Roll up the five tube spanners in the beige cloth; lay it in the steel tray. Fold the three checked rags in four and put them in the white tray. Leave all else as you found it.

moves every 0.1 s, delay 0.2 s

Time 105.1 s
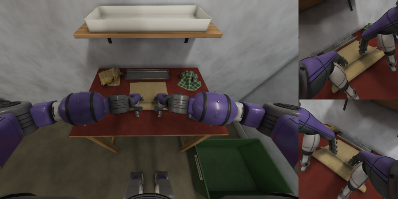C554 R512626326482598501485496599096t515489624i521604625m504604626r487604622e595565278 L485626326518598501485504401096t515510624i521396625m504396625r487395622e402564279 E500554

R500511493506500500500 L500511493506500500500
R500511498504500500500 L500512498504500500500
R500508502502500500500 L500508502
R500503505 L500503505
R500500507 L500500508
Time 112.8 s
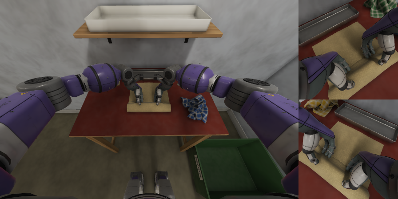C554 R512631341482577439485559579034t515523624i521571625m504573625r487567622e573558296 L485631341518577439485441421033t516477624i521429625m504429625r488434622e424557297 E500554

Rr500505500 L500500501t500503500r500495500
hold
R500500500500500500500 L500500500500500500500
R500500500t500498500i500502500m500501500r500502500 L500500500t500502500i500499500m500498500r500498500
R500500499503500500500t500492500i500507500m500507500r500507500 L500500499503500500500t500507500i500493500m500493500r500492500
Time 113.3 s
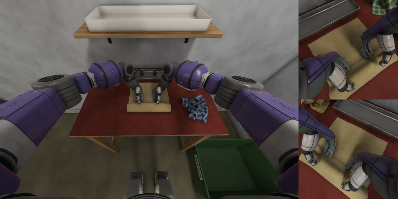C554 R512630341482570431485568572045t515517624i521577625m504577625r487577622e566558299 L485630341518570431485432428045t515483624i521423625m504423625r488424622e430557299 E500554

R500499497507500500500t500487500i500513500m500512500r500512500 L500499497506500500500t500513500i500488500m500488500r500487500
R501498494511500500500t500484500i500515500m500516500r500515500 L499498494511500500500t500516500i500484500m500485500r500484500
R501498493513500500500i500511500r500513500 L500498493514500500500r500487500
R501498492515500500500r500511499 L500498492515500500500m500493500r500488499
R500499493515500500500r500509499 L500498493515500500500m500496500r500490499
